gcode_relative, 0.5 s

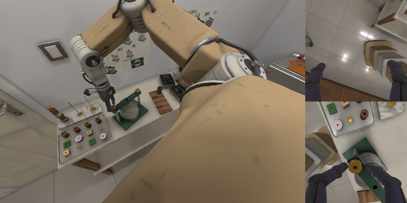R 420 -224 189, 0 0 -100, 68 -73 0, 35, tips 0 -25 146, 0 26 147. L 346 419 345, 0 0 -100, 0 -100 0, 126, tips 0 75 146, 0 -74 147. Base. Head -56 52. Camera 58 -61 660, 34 -52 -79, -83 -56 0

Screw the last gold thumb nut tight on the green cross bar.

T1 G91 G1 X-0.7 Y0.4 Z0.8 A0.0 B0.0 C0.0 S21.0
T1 M100 (thumb) 0.0 5.3 -0.2
T1 M100 (index) 0.0 -5.7 -0.1
